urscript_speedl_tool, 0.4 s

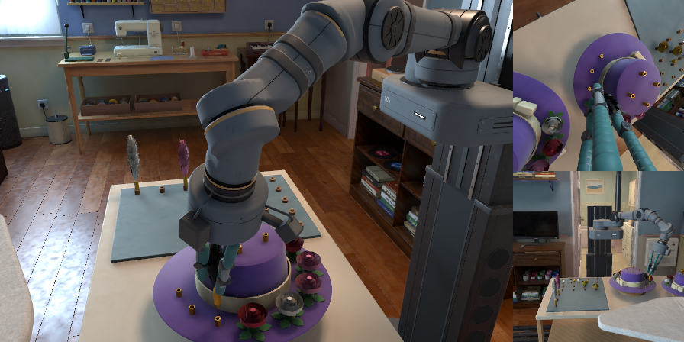R -61 414 535, -14 94 31, -39 -34 86, 25. Camera 1336, 0 41 91, 100 0 0

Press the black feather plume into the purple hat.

speedl(in_tool([0.001, -0.003, 0.009, 0.00, 0.00, 0.00]), a=5)
rq_move(218)
